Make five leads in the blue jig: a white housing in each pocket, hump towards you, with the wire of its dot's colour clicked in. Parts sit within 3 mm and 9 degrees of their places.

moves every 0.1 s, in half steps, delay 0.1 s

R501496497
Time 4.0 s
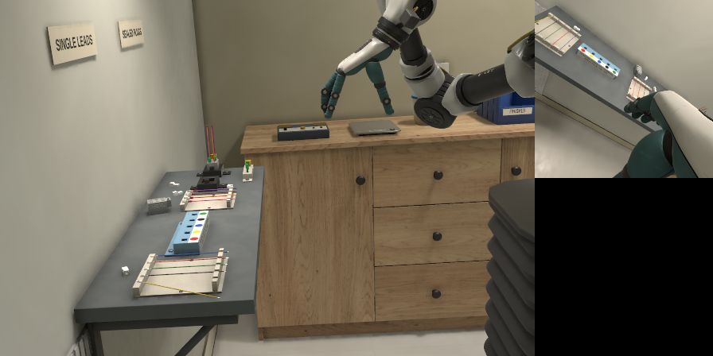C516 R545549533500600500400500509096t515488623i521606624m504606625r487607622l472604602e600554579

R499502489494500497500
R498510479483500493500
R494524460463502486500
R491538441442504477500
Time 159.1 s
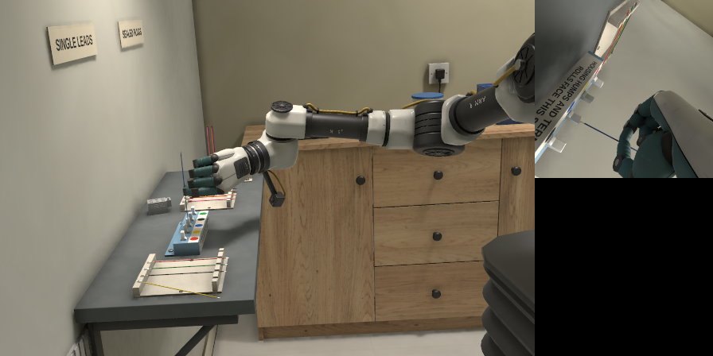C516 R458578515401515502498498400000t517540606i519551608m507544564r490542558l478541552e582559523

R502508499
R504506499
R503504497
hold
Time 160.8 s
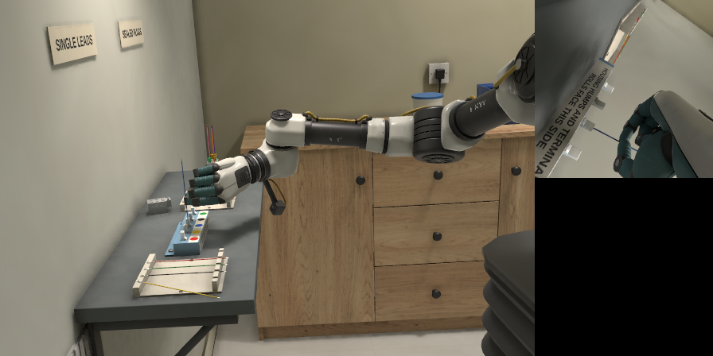C516 R458582515401515502498499400000t517540606i519551608m507544570r490541562l478540556e582561521

R501492497
hold
R504492499500500500500
R504494499
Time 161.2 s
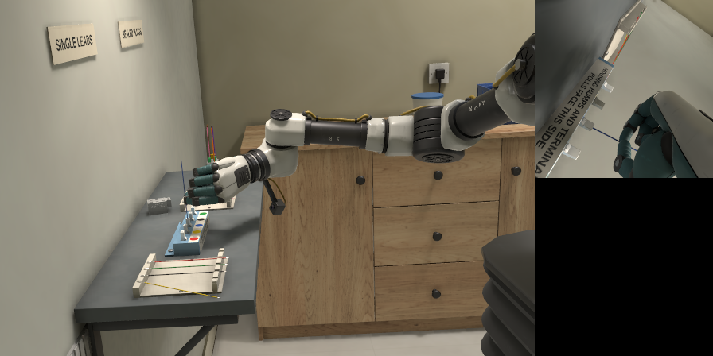C516 R458582515401515502498498400000t517540606i519551608m507544570r490541562l478540556e582560522

hold
hold
Rt501502499i501498499
Rt500501500i500499500
Rt500498500i500502500
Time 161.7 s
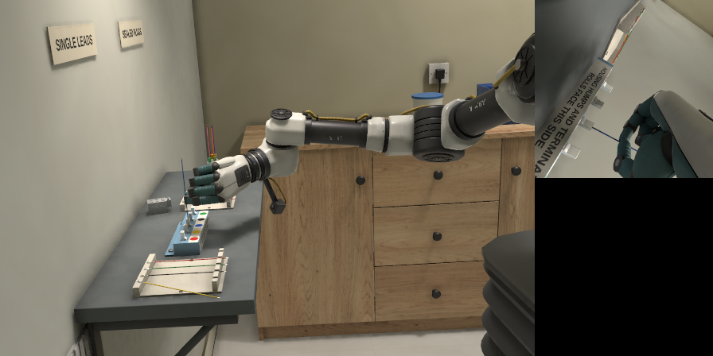C516 R458582516401515502498498400000t517540606i520551608m507544570r490541562l478540556e582560522

Rt500496500i499504500
Rt500496500
Rt500499500i499504500m500500502r500500502l500500501
Rl500500502
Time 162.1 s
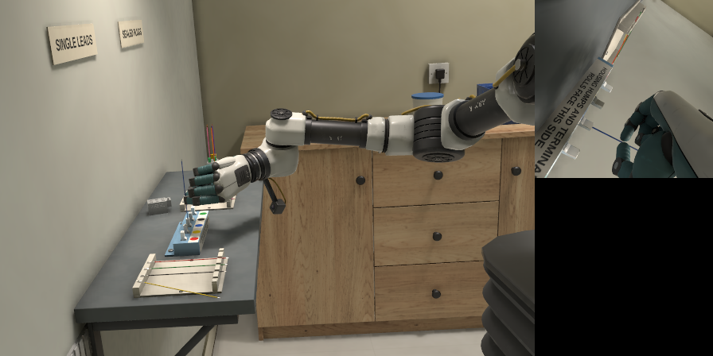C516 R458582516401515502498498400000t517536606i519555608m507544571r490540562l478540556e582560522

Rm500500502r500500502
Rm499500502r500500502l501500502
Rr500500502
Rm500500502
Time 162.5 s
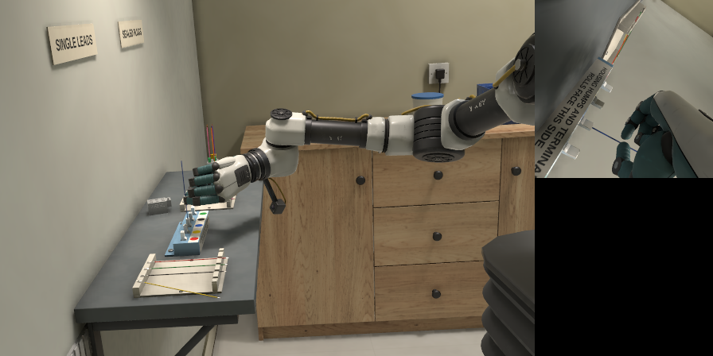C516 R458582516401515502498498400000t517537606i518557608m506544573r490540565l479540558e582560522

Rl500499501
hold
Rt500502500i500497500
Rt501505500i501495500
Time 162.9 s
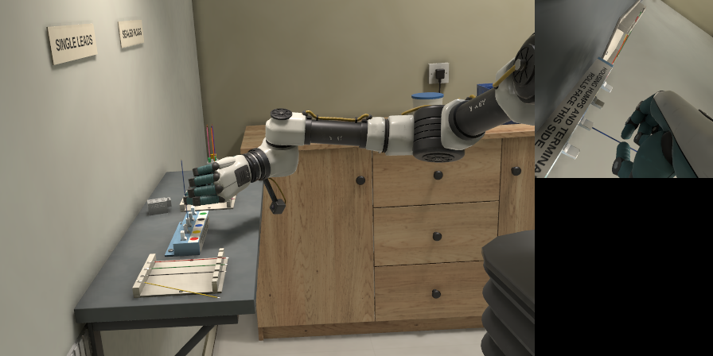C516 R458582516401515502498498400000t517538606i518556608m507544574r490540566l478539559e582560522

Ri501495500
Rt500504500
Rt500502498i500497498m500500499
R501496497500504500500t500502498i500496498m500500497r500500498l501501498
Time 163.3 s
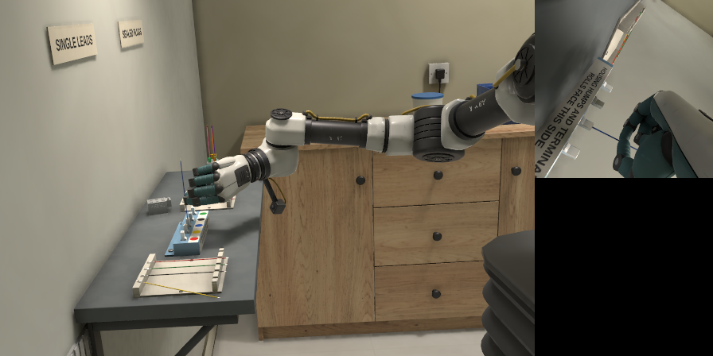C516 R458582516401515502498498400000t517541607i519553609m507544574r490540566l478539559e582560522

R502498495500508500500t501503498i501496497r500500497
R502500495500508500500t501509495i502491494m500500497r500500497l501500497
R503502497500506500500t502514491i503487491m500500497r500500497l500500498
R502506499t503515490i503486490m500500497r500500497l500500498
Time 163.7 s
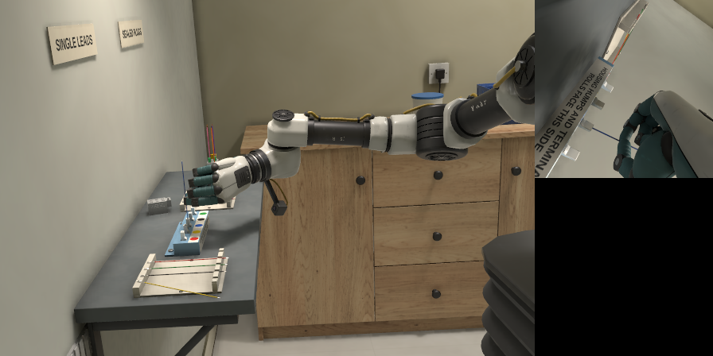C516 R458582515401515506493498400000t517541606i519552608m507544570r490540562l479540556e584560522

R502506499m500500497r500500497l500501498
R502506499m500500497r500500497l501501498
Rm500500497l501501498
R502502499t503515490m500500497r500501497l500501498
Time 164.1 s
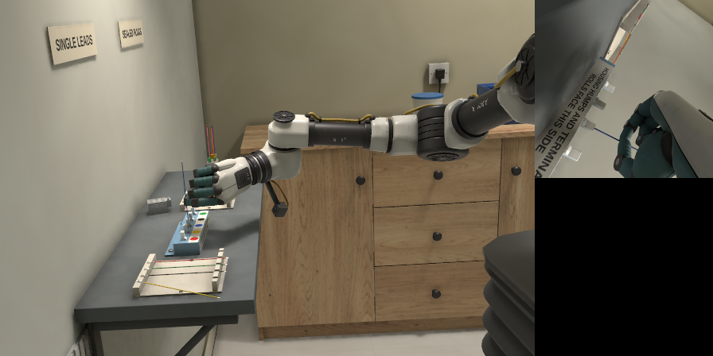C516 R458582515401515507493498400000t517541606i519552608m507544566r490540559l479541554e584560522

R502498499
Rm500501498l500500498
R501498497
Rm500501498r500501499l500501499
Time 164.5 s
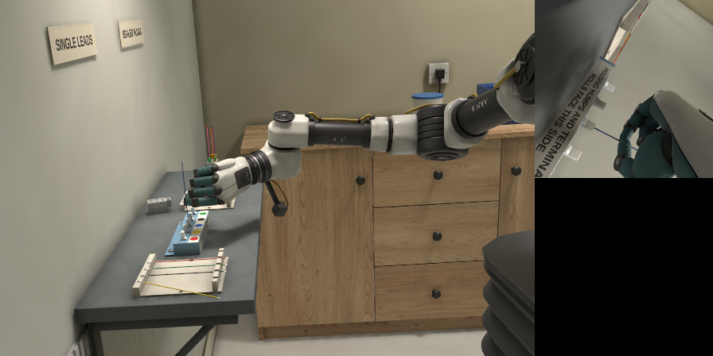C516 R458582515401515507493498400000t517541606i519552608m507545564r490541557l478541551e584560522

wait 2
Rt502510494i502490494
R504498499t500503499i500498499
R506498498t500498500i500501500m500500501
R506496498t500496500i500504500
R509496497t500493500i499508500m500500502r500499501l500499501
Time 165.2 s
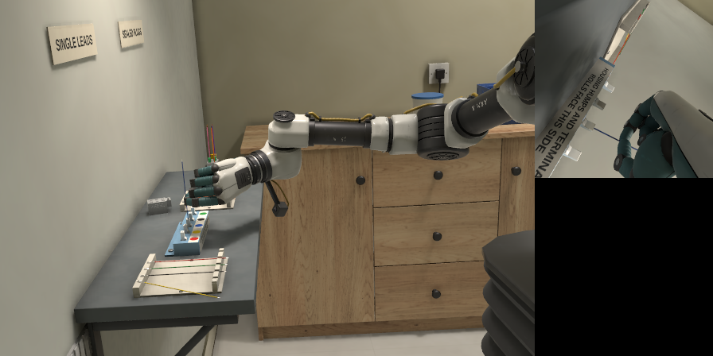C516 R458583515401515507493498400000t517540606i519552608m507545563r490542556l478542551e584559523

R513494494499500498500t500495500i499507500m500499505r500499504l501497503
R517498488496496489500i499504500m500500506l500499503
R518500479490492478500m499500506r500499507l501499505
R513504470484490465500m499499505l500499504
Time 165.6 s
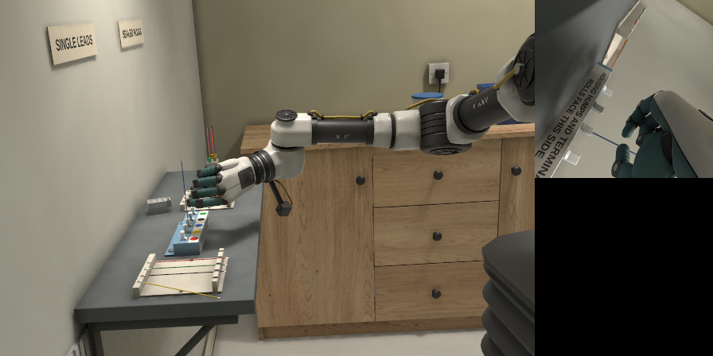C516 R461583514402520505494497400002t517535606i518560608m507545568r490541560l478540554e586557524

R506508462480492454500m500499504r500500504l500500503
R496508459477500445500t501500500m500499503r500500502l500500502
R490506459477510440500
R486502460477520438500
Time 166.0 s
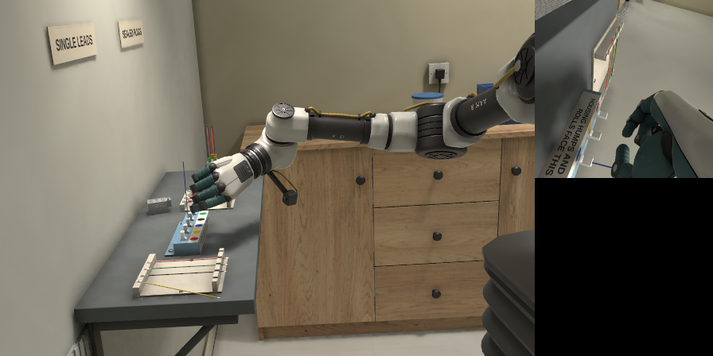C516 R461586507413550497495484401002t517534606i518560608m506543573r490540565l478540558e580562520

R483502462477530438500l500500501
R481500464477542438500
R479500465477554438500
R483498468476566443500l501499500
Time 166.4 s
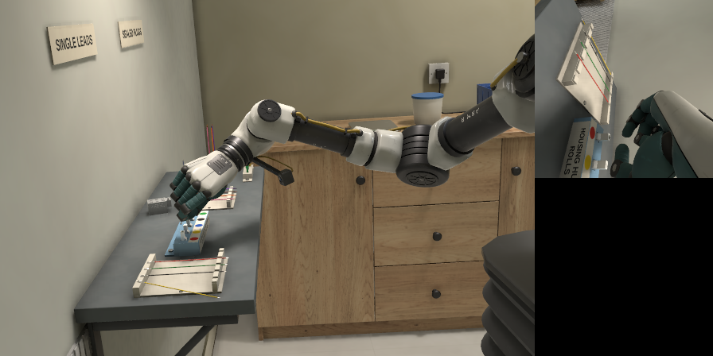C516 R459589500442581502465477409002t518534606i518560608m506543574r490540566l478540559e568572508

R483500470475574445500
R486502473474580450500
R489504474474584454500
R494506477476588460500
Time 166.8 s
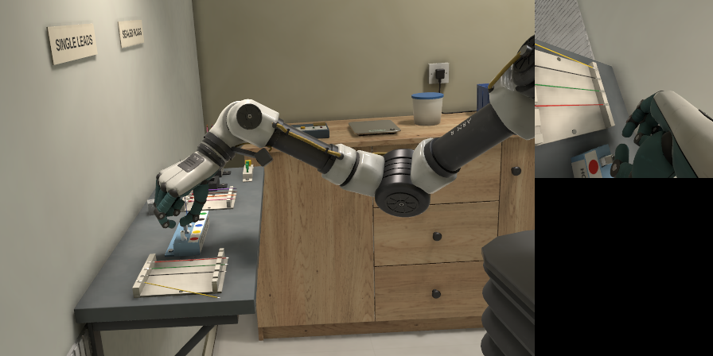C516 R456590494478597506419485443002t518534606i518560608m506543574r490540566l479539559e556578493

R496508476479590465500
R500510477481592470500
R504510475485596475500
R507508478486598479500
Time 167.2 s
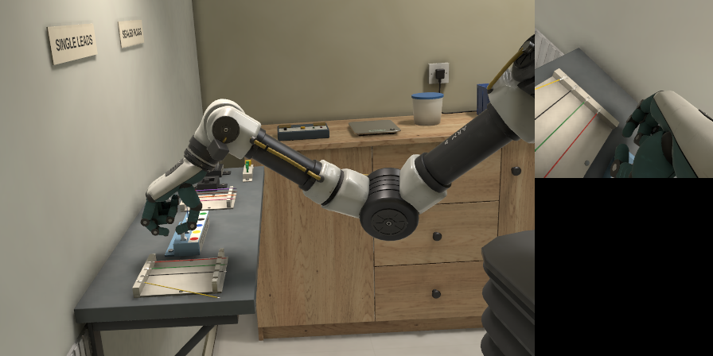C516 R456592489502600496400502502002t518534606i518560608m506543574r490540566l479539559e548581477

R509506476490598484500
R513506476494598489500
R516504473498598494500
R520500472503600501500
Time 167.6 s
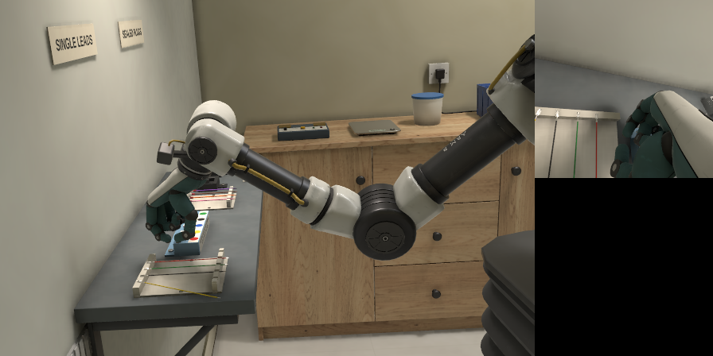C516 R458594484505599486423513563002t518534606i518560608m506543574r490540566l479539559e543582462

R521498469508598506500
R522498467512590511500
R521496469515580514500
R517496477514560510500
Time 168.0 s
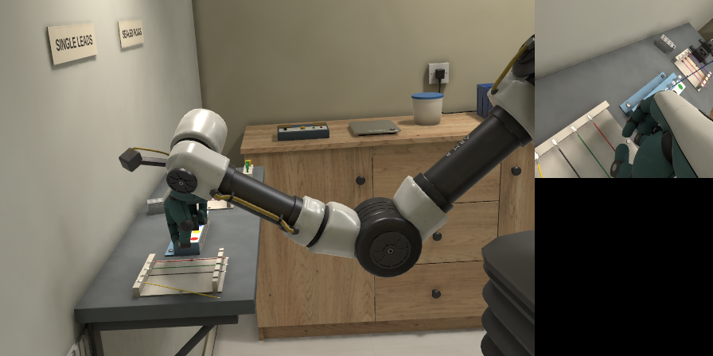C516 R461593478492599491476507597002t518534606i518560608m506543574r490540566l479539559e542582447

R513496483511542507500
R507496491506522504500
hold
hold
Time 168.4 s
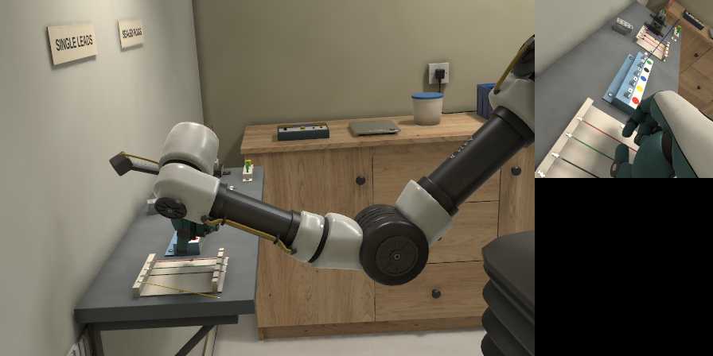C516 R463593476485599500502500600002t518534606i518560608m506543574r490540566l479539559e541581443

hold
R503502501
R502506506
R503514509
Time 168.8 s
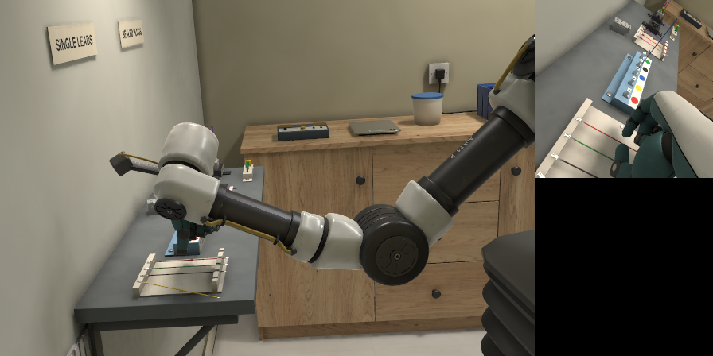C516 R463594476486599500502500600002t518534606i518560608m506543574r490540566l479539559e542581443

R504518511
R503520509
R502518506
R501514502
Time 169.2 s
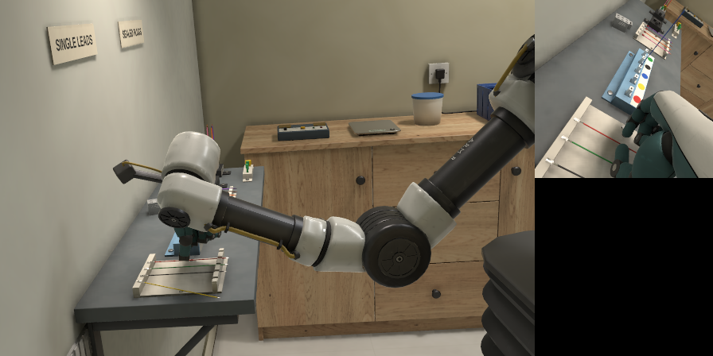C516 R463598478486599500501500600002t518534606i518560608m506543574r490540566l479539559e543583445

R502508499
hold
hold
hold
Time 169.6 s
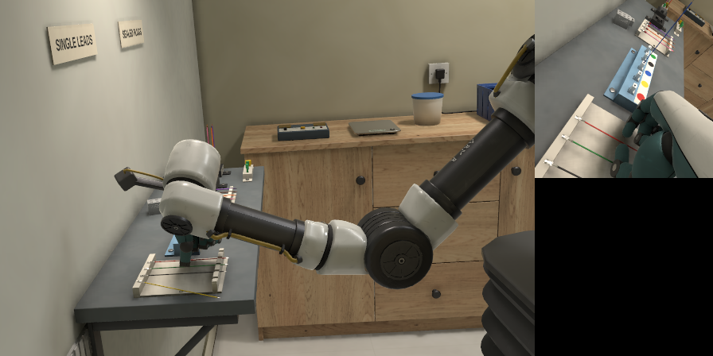C516 R463600479486599500501500600002t518534606i518560608m506543574r490540566l479539559e544583445

Rt500504500i501495500
hold
Ri501495500
Rt500502500i501495499
hold
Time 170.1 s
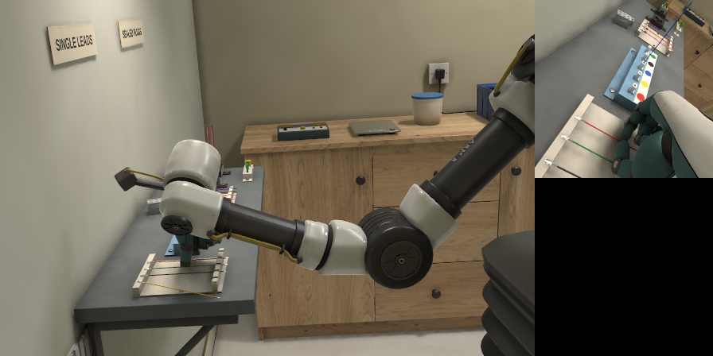C516 R463600479486599500501500600000t518538607i519554608m506543574r490540566l479539559e544583445

Rt500498500i500499500
Rt500501499i500497499m500500499r500500499
Rt500503498i500496498m500500497r500500497l500500498
Rm500500497
Rt500502499i500498499m500500497r500500497l501500497
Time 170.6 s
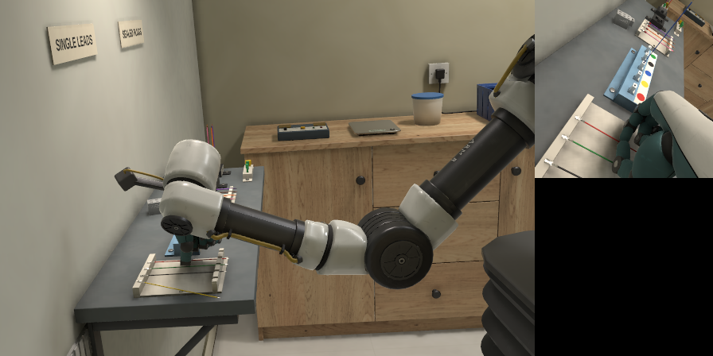C516 R463600479486599500501500600000t518539606i519551607m506543572r491540564l479539558e544583445

Rt500503498i500497498m500500497r500500497
R501496497500502500500t500502499i500500499m500500499r500500499l500500499
R503494497501504502500t500501500i500502500m500500502r500500502l500500501
R503492497501506502500t500497501i499505501m500499503
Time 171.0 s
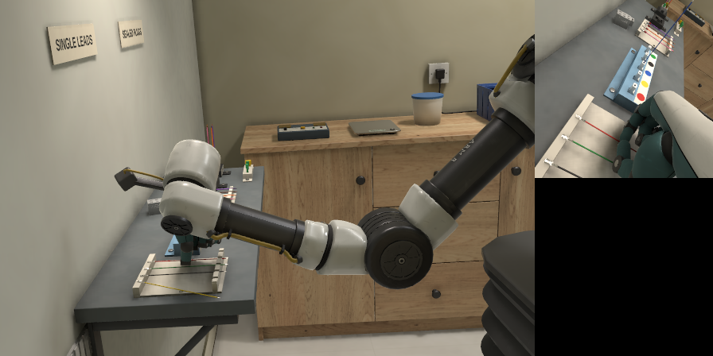C516 R463600479486599500502500600000t518539605i519551607m506543569r491540561l479539556e543583445

Rt500494501i499507501m500500502l500500502
Ri499506501m500500502r500500502
R501498497t500498500l500500502
R501500497i500502500m500500502r499500502
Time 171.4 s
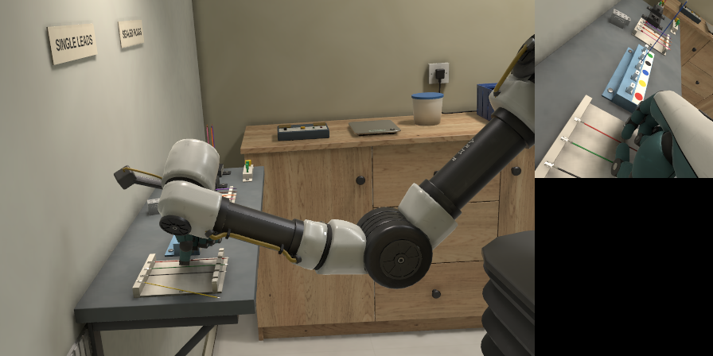C516 R463599478485599501504500600001t518534606i518558608m506543573r491540564l479539558e543583445

R501500497
R504500499
hold
hold
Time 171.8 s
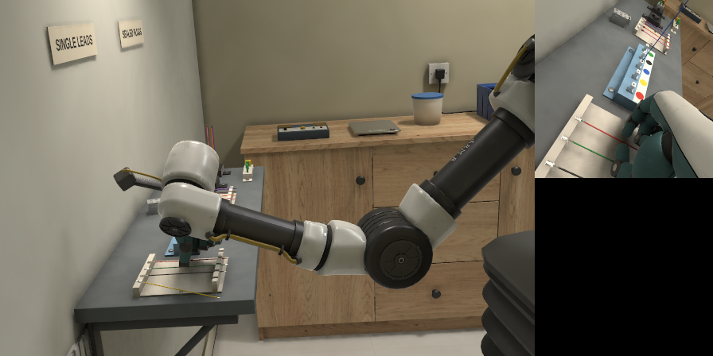C516 R463600478485599501504500600001t517535606i518559608m506543574r490540566l479539559e544583445

hold
Rt500505500i500495500
hold
Ri501495500
Ri501495499
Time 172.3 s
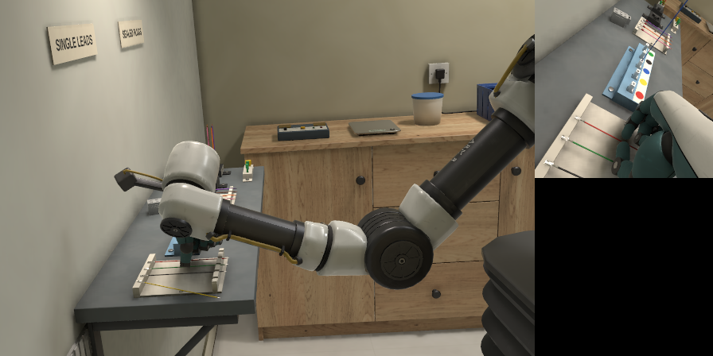C516 R463600478485599501504500600000t518539606i519555608m506543574r490540566l479539559e544583445

Rt500502500
Rt500503500
Rt500499500
R501498497t500501499i500498499m500500499r500501499l500501499
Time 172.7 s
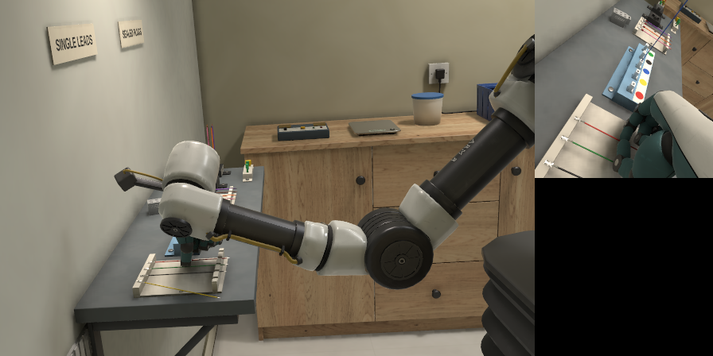C516 R463600478485599501504500600000t518540606i519552608m506543574r490540566l479539559e543583445

Rt500502498i500497498m500500497r500500497l501500497
Rl501500497
Ri501497499m500500497r500500497l501500497
Rm500500497r500500497
R501494497t501503499m500500497l500500498
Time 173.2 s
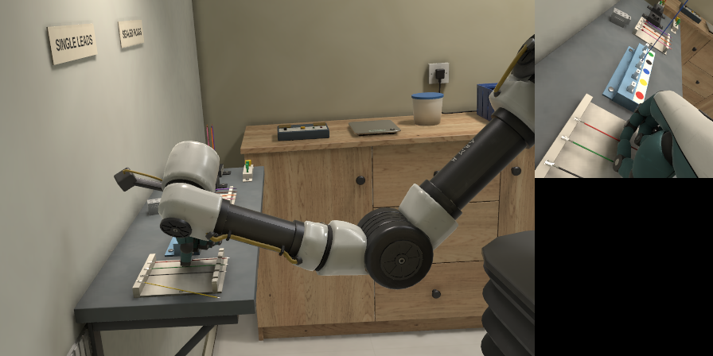C516 R463600478485599501504500600000t518540606i520551607m507543570r490540562l479539556e543583445

R502490499m500500497r500501497l500500498
R499482503499492498500
R496476506497482497500t500504498i500497498m500500497l500501498
R491472511492462496500
